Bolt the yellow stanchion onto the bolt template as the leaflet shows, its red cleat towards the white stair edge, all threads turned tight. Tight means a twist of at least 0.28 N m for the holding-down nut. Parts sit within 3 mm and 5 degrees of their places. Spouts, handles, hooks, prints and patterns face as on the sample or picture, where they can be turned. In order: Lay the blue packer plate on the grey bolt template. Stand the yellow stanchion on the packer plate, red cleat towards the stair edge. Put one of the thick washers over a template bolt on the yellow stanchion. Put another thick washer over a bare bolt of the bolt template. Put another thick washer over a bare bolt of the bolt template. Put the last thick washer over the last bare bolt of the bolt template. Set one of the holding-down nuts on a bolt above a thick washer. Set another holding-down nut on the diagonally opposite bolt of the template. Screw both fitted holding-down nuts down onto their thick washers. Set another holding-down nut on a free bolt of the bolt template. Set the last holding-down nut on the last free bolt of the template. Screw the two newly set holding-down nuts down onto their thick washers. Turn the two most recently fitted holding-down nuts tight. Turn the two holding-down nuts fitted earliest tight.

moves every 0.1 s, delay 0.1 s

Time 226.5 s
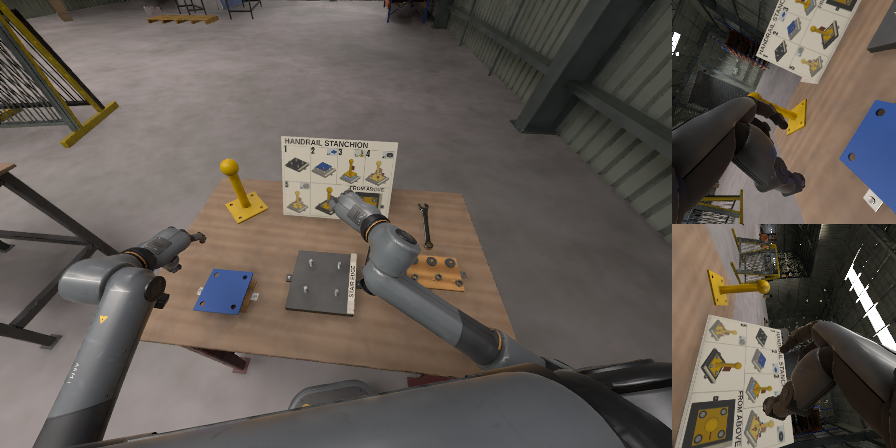C550 R507610355510564576421459545047t517503623i528590624m506544575r487540567e588616256 L400631329480593530467522408046t517496623i528410624m506456575r487460567e410613208

R456522492473511516500 L486527488484489474500
R456523490474515516500 L487524489485489476500
R455524486476518515500e447508508 L489521490487490479500
R453525482477518514500e463499520 L490520490489491482500
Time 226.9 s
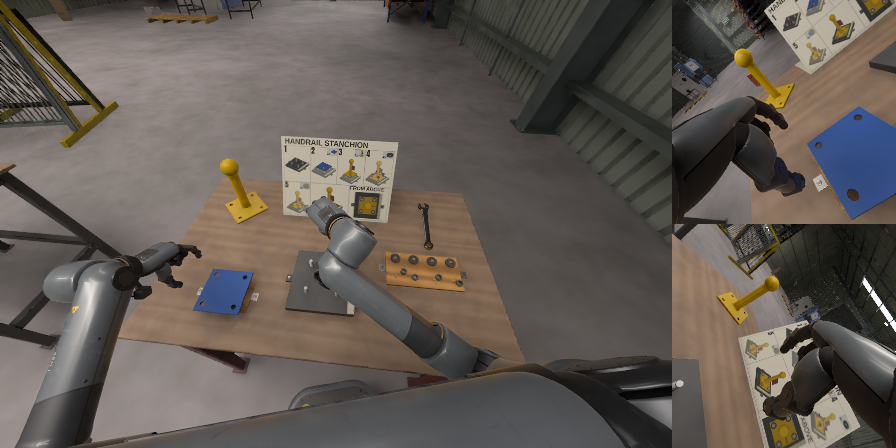C550 R488621349504590544444466575047t517503623i528590624m506544575r487540567e565622261 L396642324513599508489510401046t517496623i528410624m506456575r487460567e409613212

R453524480478519513500e473494528 L492517491489492483500
R453524478480520513500e474492529 L493516492489492484500
R453524476482521513500e475491525 L495510494493494488500
R454526474484522513500e476490521 L498505497497498494500
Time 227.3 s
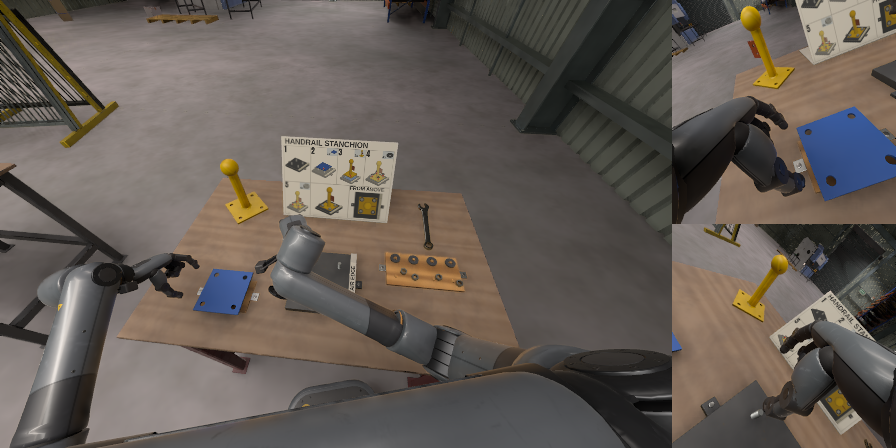C550 R467632338495599516474484595047t517503623i528590624m506544575r487540567e553619272 L393648320535594497501497400046t517496623i528410624m506456575r487460567e408613214

R458525472487521513500e479491517
R464522472490518512500e480496505
R477515480493512509500e484500495 L501499500500500501500
R490506491
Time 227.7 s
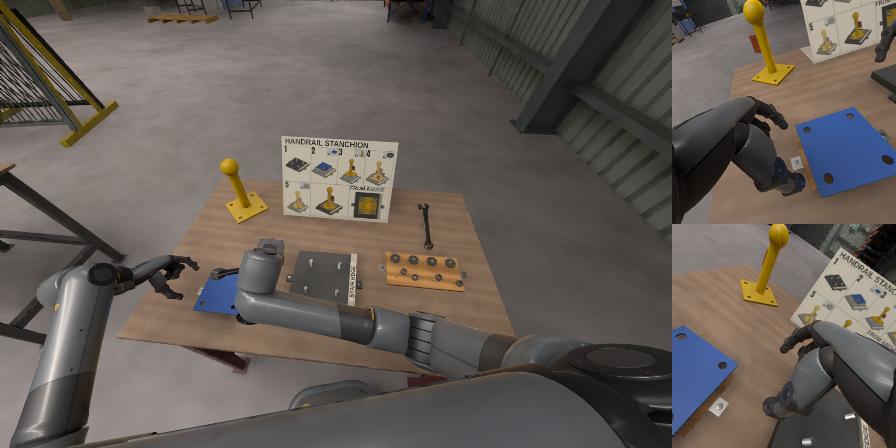C550 R451642327481598503501497600047t517503622i528590624m506544575r487540567e545617275 L394648320536593497501496400046t517496623i528410624m506456575r487460567e408613215

R498501498499501502500
L500500500
R501500501500500500500
R495504494499503502500
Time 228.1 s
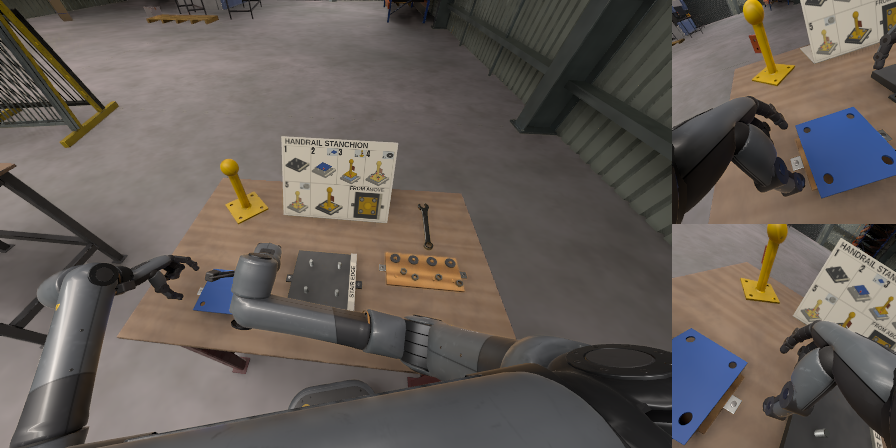C550 R450642326480598503502498600047t517503622i528590624m506544575r487540567e544617274 L393648320536593497501496400046t517496623i528410624m506456575r487460567e408613215

R485511483498508507500e491503490
R479514475497511510500e492501494
R477514473498512511500e494499500
R484510480499509509500e496498502
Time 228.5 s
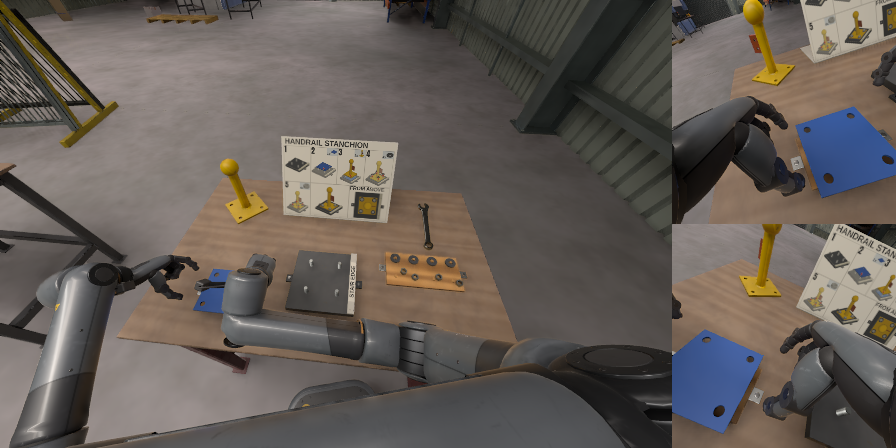C550 R442647318468595503517502599047t517503622i528590624m506544575r487540567e541618272 L393648320536593497501496400046t517496623i528410624m506456575r487460567e408613215

R493504491
hold
hold
R501502501 L500502500
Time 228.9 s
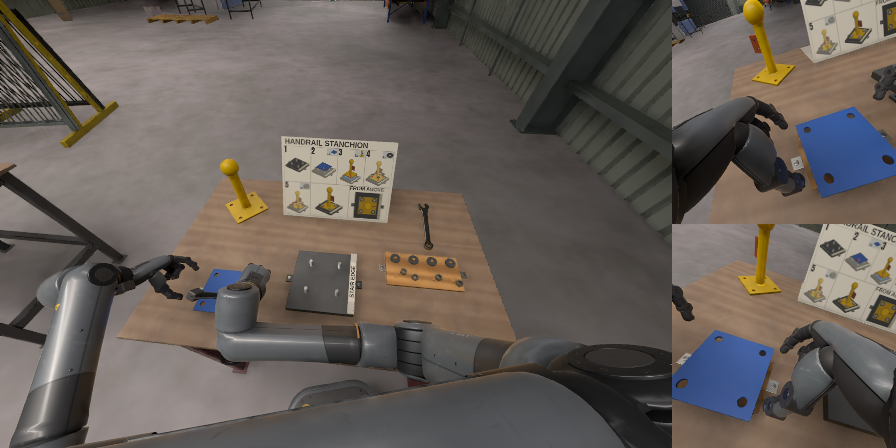C550 R440648315464593504520503598047t517503622i528590624m506544575r487540567e540618272 L393648320536593497501496400046t517496623i528410624m506456575r487460567e408613215

R502514503 L501515502
R502526505 L502528504
R501527505 L502529504
R499521503 L503523502
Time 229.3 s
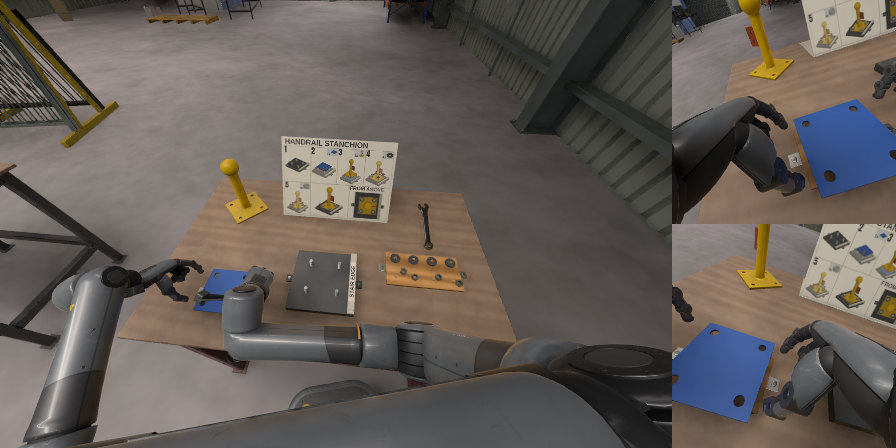C550 R441657317465593504520504598047t517503622i528590624m506544575r487540567e541618271 L394658321536593497501496400046t517497623i528410624m506456575r487460567e410614216

R498515501 L503517500
R498511500e499499503 L503512499
R496506500e497497506 L505506499
R494502500e495496508 L507502499
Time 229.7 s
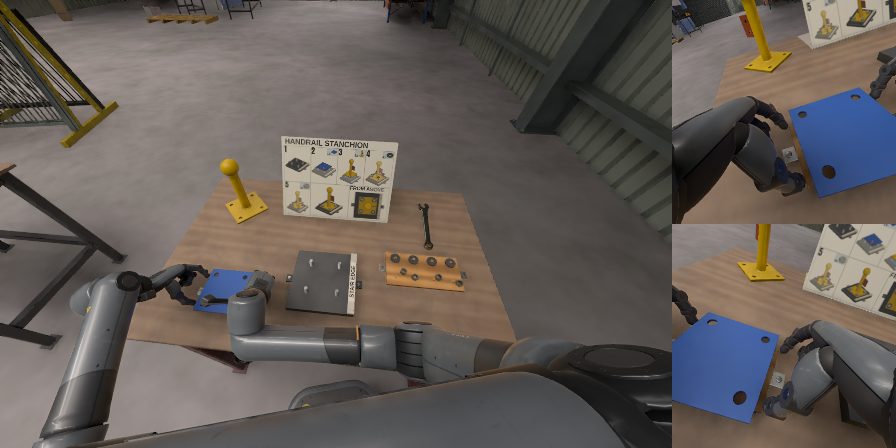C550 R440662317465593504520503598047t517503622i528590624m506544575r487540567e541617272 L395663321536593497501496400046t517497623i528410624m506456575r487460567e411615217

R492499500e494495508 L508500500
R493499501e494495508 L507499500
Re497497505 L504499499
Li500501500
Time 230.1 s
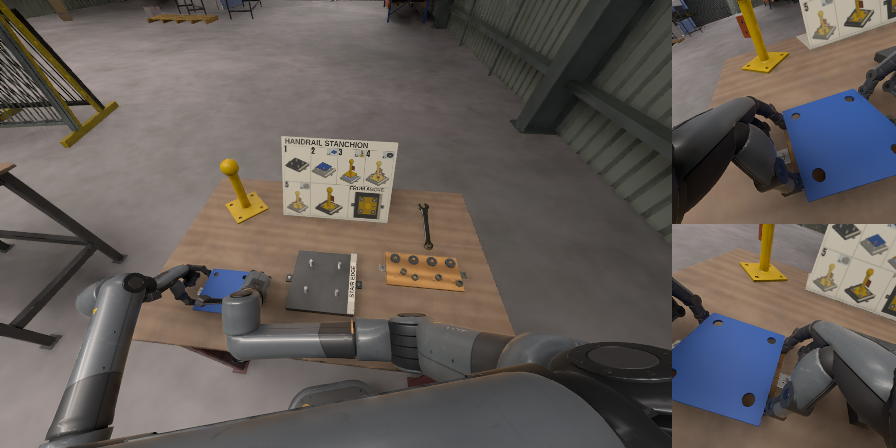C550 R437662317465594504520503598047t516504622i528590624m506544575r487540567e539616275 L398663321535593497501496400046t516496622i528410624m506456575r487460567e413616216

Ri500499500
hold
Rt501500501 Lt501501501i500501501
R499496500i500500501e500498504 L502497500
R500492500t502500501e501496508 L503493500
R503486501e506495512 L507488500
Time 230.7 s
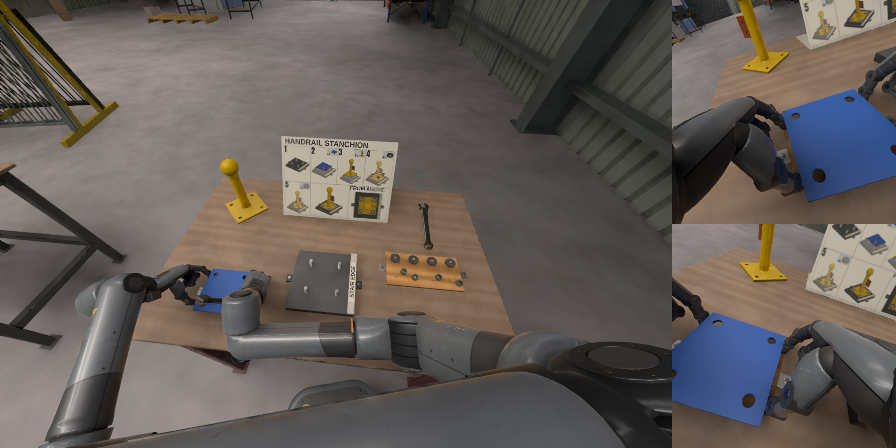C550 R437661317465593504520503598047t516503623i527589624m506544575r487540567e539615277 L398662321536593497501496400047t516497623i527411625m506456575r487460567e412615215

R509483501e511498510 L513485501
R523483503e523502506 L527484502
R537485505t503500500e535504503 L540485504e514507498
R547489506 L550489506t502500499
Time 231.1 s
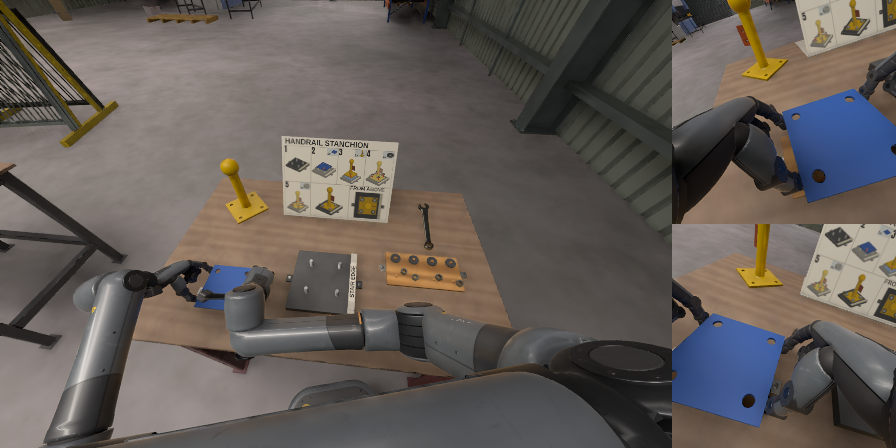C550 R445655318465594504520503598047t516503623i527589625m506544575r487540567e549615280 L405656321535593497501496400047t516497623i527411625m506456575r487460567e416617214

R552493507i500500499 L556493507i500501499
R553497507t503501499 L558497506t502500499
R553499507 L557499506t502500500
R553500506 L557500506
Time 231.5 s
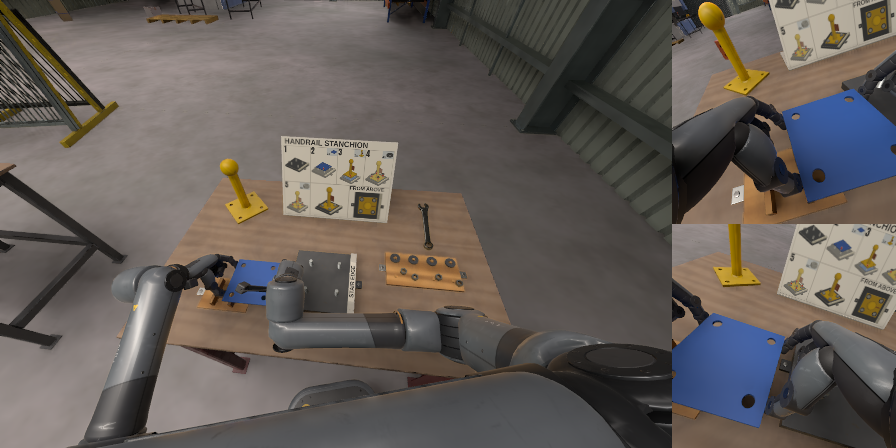C550 R467653321464593504520504598047t516503623i527589624m506544575r487540567e570616277 L427654324535594497501496400046t516497622i527411624m506456575r487460567e423620214

R553499507 L557500507
R553500507e549485487 L557501507
R554500507e548481487 L557500507e518505508
R552500507t503500501e546478486 L556500506e511504509
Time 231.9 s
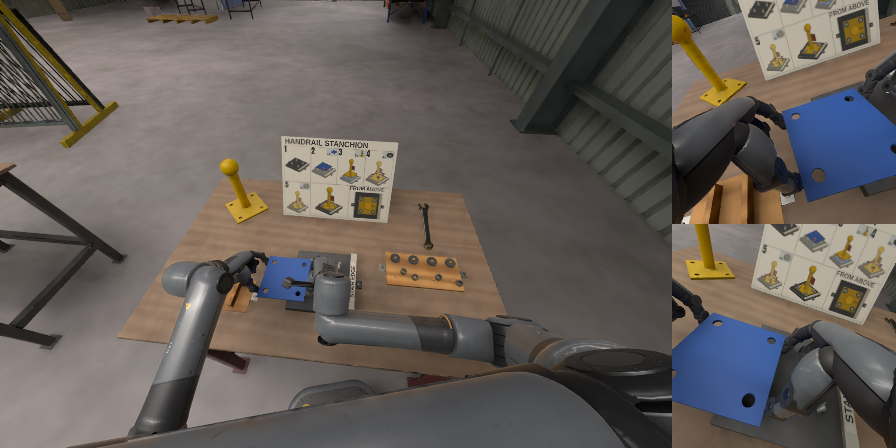C550 R490653324464593504519504598046t517504622i527589624m506544575r487540567e591610271 L450654328535594497501496400046t517497623i527411624m506456575r487460567e432623217

R549500506e541476486 L553501505i500501501e505502510
R540500505e532478488 L543501504e500501510
R529500504 L532500503i500501501e502501509
R514499502i500500501 L518501502
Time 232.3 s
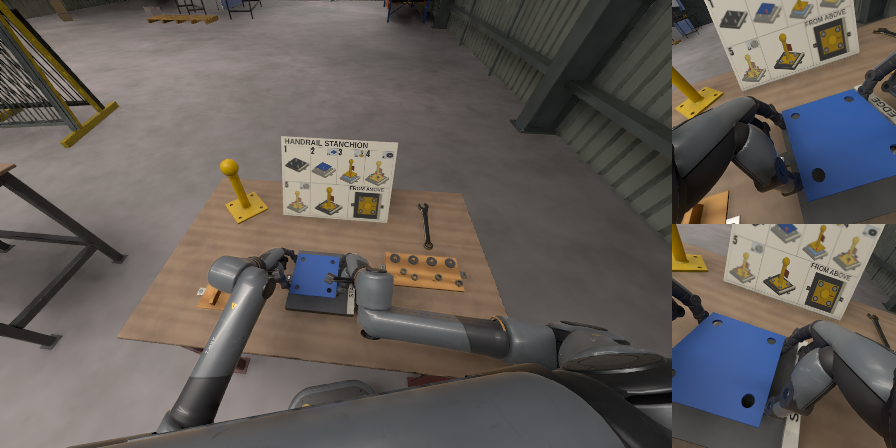C550 R509654327465593503519504598047t517503623i527589624m506544575r487540567e606601266 L469654330535594497501496400046t517497623i527411624m506456575r487460567e433624221

R504498501 L508500501
hold
R498499500t502501500
L502500499
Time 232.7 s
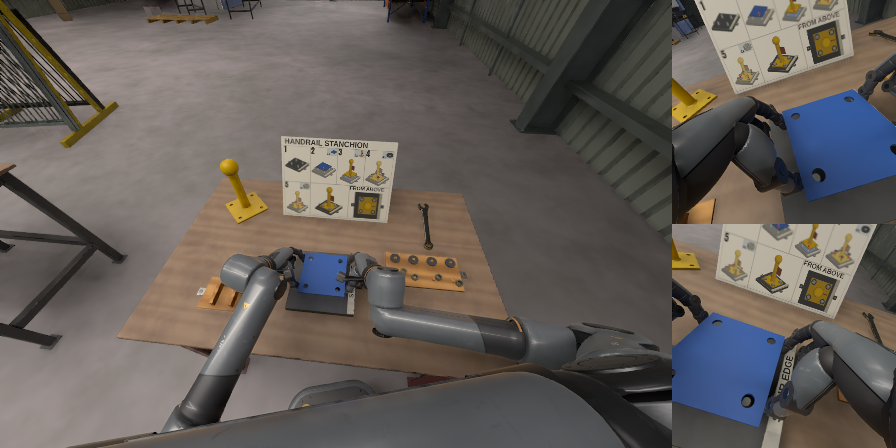C550 R512654327465593503519504598047t517503623i527589625m506544575r487540567e607600265 L472654331535594497501496400046t517497623i527410625m506456575r487460567e434624222

L502501499
R497500502500500499500 L500503501500500498500
R496502503500500498500i500500499 L498506502500500497500i500502499
R496504502 L499507502
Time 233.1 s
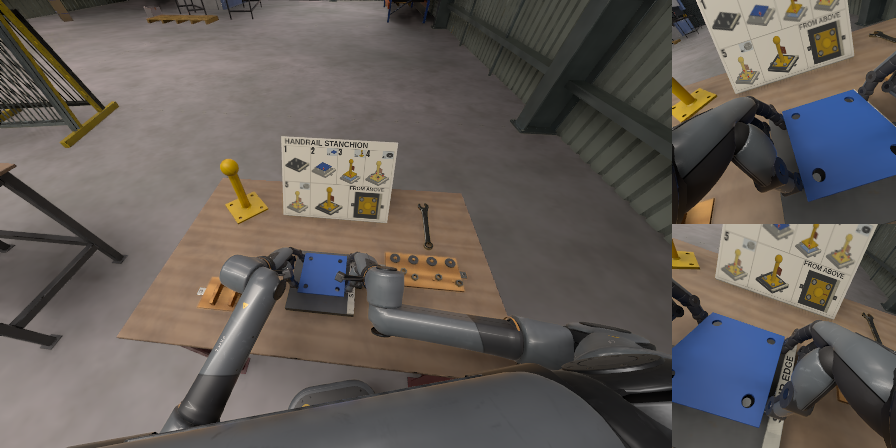C550 R511654328466594503520504598047t517503623i527589625m506544575r487540567e606601266 L471656331537593497502497400046t517497623i527411624m506456575r487460567e434624222

R498504500 L500507500
R499504500i500501500 L502505500
R499504500 L502504499
R499504500 L502505499
